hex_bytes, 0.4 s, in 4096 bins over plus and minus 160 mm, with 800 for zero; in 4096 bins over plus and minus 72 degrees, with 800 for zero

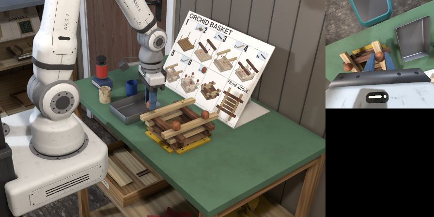R -15 716 1187, 0 100 0, -36 0 93, 25. Base. Camera 828, 2 53 85, 100 -3 0

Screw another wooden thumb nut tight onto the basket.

7587F7850800800800FFF800800800
